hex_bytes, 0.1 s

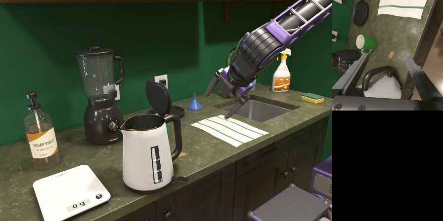R 146 247 721, -23 73 64, 59 63 -51, 80. Camera 470, -1 34 94, 100 4 0

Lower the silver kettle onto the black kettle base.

7938138318547C573A000
